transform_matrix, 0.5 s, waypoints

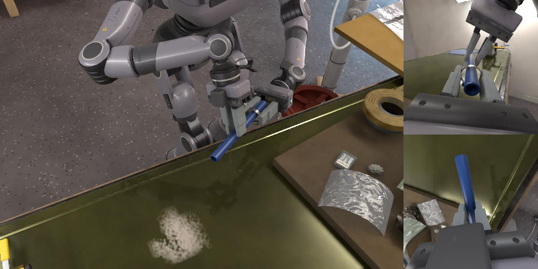R 485 -339 143, 44 -11 -89, -90 -16 -42, 20. L 476 -261 128, 17 -98 7, -97 -18 -18, 37. Camera 853 -781 783, -49 44 -76, 67 74 0
right matrix: 0.092 -0.895 0.436 0.485 -0.981 -0.156 -0.114 -0.339 0.170 -0.417 -0.893 0.143; gripper: 0.020
left matrix: -0.194 -0.966 0.173 0.476 0.037 -0.183 -0.982 -0.261 0.980 -0.184 0.071 0.128; gripper: 0.037

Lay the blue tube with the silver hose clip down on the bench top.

right matrix: 0.080 -0.901 0.427 0.485 -0.982 -0.144 -0.120 -0.339 0.169 -0.410 -0.896 0.144; gripper: 0.000
left matrix: -0.194 -0.966 0.173 0.477 0.037 -0.184 -0.982 -0.263 0.980 -0.184 0.071 0.127; gripper: 0.070
